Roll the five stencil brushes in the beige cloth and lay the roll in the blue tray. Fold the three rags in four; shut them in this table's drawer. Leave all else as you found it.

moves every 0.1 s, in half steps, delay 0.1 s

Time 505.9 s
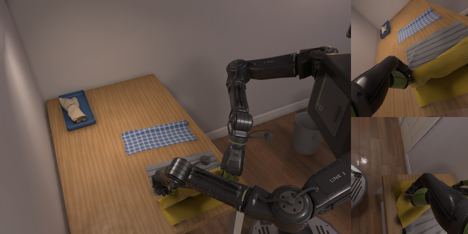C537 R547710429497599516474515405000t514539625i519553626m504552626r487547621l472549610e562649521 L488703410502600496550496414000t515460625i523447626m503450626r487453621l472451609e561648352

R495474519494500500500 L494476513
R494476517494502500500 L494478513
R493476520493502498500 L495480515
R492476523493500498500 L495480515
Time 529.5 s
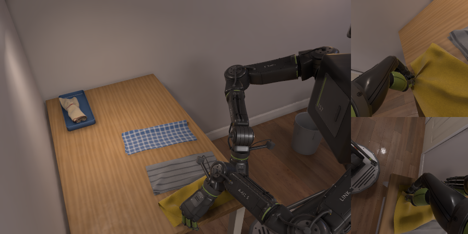C537 R550717424491592538500538407000t514540625i519553626m504552626r487547621l472549610e556648502 L505721392498600500588502547000t515465625i521452625m504452625r487452622l472451610e574665342

R500490504498500501500 L504486505t502478492i498511495m501505497
R500486506 L500476506
R500484506496500501500 L499470509m501504498
R501482508 L499470509502502499500
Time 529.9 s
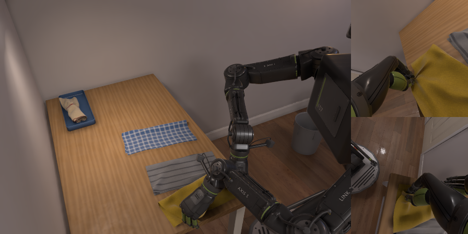C537 R549715424491593537500537407000t514540625i519553626m505552626r487547621l472549610e556647503 L505718392499600500588501547000t515463624i520450625m504453624r487452622l472451610e574664342

R499482509496500500500 L498472511503502501500
R497482510494500500500 L496474512503500501500
R497482510494500500500 L495476515504500500500
R498482511494500500500 L493474516504502500500
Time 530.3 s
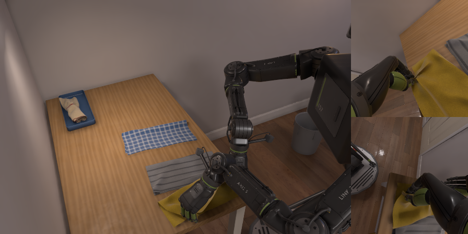C537 R549712426491594533500533406000t514540625i519553626m505552626r487547621l472549610e557646507 L504713395498600502589501546000t514463624i520450625m504452625r487452622l472451610e573662342

R498482511491500499500 L493474516505502502500
R498482511492500501500 L493476516
R498482511494500500500 L493478516503500501500
R496482512496500500500 L493478516503500501500
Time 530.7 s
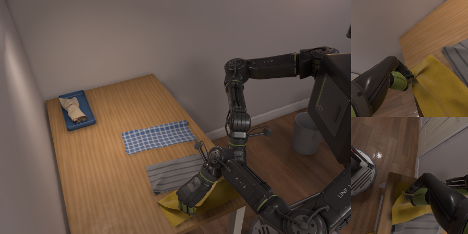C537 R548708428491596528500528404000t514540625i519553626m505551626r487547621l472549610e558645512 L502708398498600505589500546000t514463624i520450625m504452625r487452622l472451610e571661344

R498484511496500500500 L493478516
R498486511496500500500 L494480517500502500500
R497484514496500500500 L494480517e485484512
R495484515 L494478517e484484515
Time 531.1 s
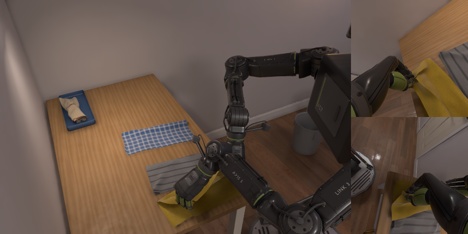C537 R547705430491597524500524403000t514540625i518553626m505551626r487547621l472549610e559643517 L500704402497600506589500545000t514463624i520450625m504452625r487452622l472451610e568659347

R495484515496500501500 L495476519497502499500
R495484515 L493478520
R495484515497502499500 L491478521497502499500
R495484515497500499500 L491478521497502499500
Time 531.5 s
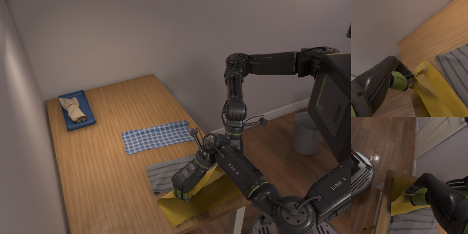C537 R545702433491597522500523403000t514540625i518553626m505551626r487547621l472549610e560642520 L498700405498600504590500544000t514463624i520450625m504452625r487452622l472451610e566657349

R495484515 L493480520497502499500
R493484516498500501500 L494482522497502499500
R493486516 L491482521497500499500
R494488517496500500500 L492482523497500499500
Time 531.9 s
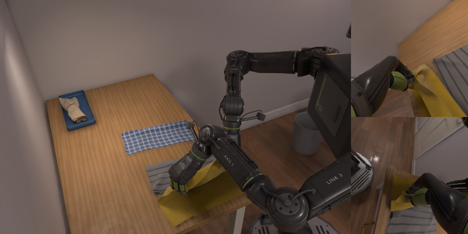C537 R544699436491597521500521402000t514540625i518553626m505551626r487547621l472549610e561641523 L496696410499600502590500543000t514463624i520450625m504452625r487452622l472451610e563655354

R496488517 L492484523497502499500
R496490517 L492488523497502499500
R493490516498500501500 L491490521
R493494516496500501500 L491494521
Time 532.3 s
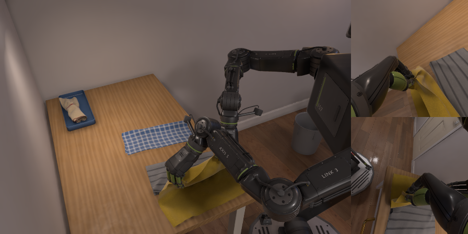C537 R542697440491598519500519402000t514540625i518553626m505551626r487547621l472549610e563640527 L494694414500600500591500542000t514463624i520450625m504452625r487452622l472451610e560653360

R495496515496500500500 L490496523
R496496517496500500500 L490500523
R494496517494500500500 L489500526
R494496517494500500500 L487502527
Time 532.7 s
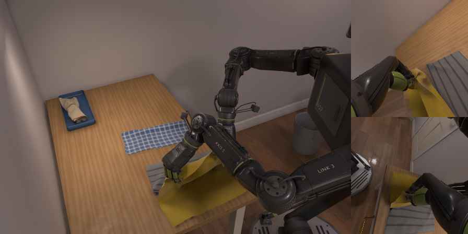C537 R540696443491598515500515401000t514540625i518553626m505551626r487547621l472549610e565640530 L491694419501600500591500542000t514463624i520450625m504452625r487452622l472451610e559652366

R496496517494500500500 L488504528
R496498517494500500500 L489506526
R497498514494500500500 L492506523
R495498510 L494504517
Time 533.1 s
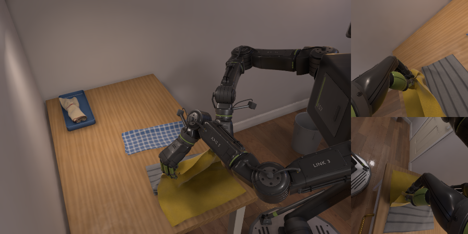C537 R539696447491599511500511401000t514540625i518553626m505551626r487547621l472549610e568641535 L488695425500600500591500542000t514463624i520450625m504452625r487452622l472451610e557652373

R498498507496500500500 L494502513
L498500505
hold
hold
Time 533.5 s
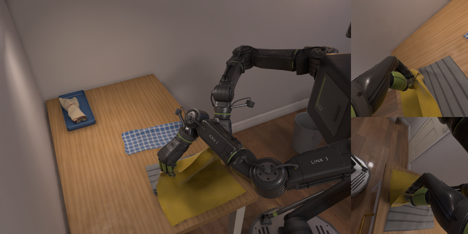C537 R538696448491599508500508400000t514540625i518553626m505551626r487547621l472549610e570642537 L487696428500600500591500542000t514463624i520450625m504452625r487452622l472451610e557652376

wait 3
R501498497 L503500497
hold
R503498497
hold
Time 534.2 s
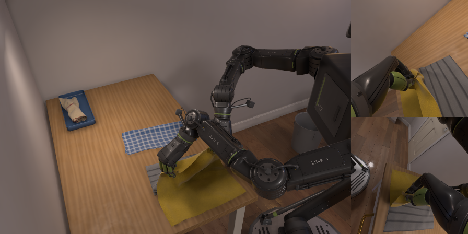C537 R538696448491599508500508400000t514540625i518553626m505551626r487547621l472549610e570642537 L487696427500600500591500542000t514463624i520450625m504452625r487452622l472451610e557652376

hold
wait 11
R504498494503500501500 L505498490
R506500487504500500500 L508498482
R510502481507502502500 L510502477503500501500e502500473
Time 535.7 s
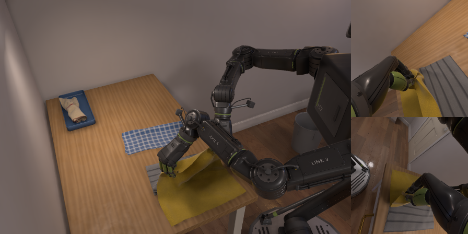C537 R539696447491599509500509400000t514540625i518553626m505551626r487547621l472549610e569642536 L487696426500600500591500542000t514463624i520450625m504452625r487452622l472451610e557652374

R511504479509502501500 L511502474
R512506476509500501500 L512502472503500501500
R510506477509500501500 L514506471504500500500
R510506477511500500500 L512506472505500502500
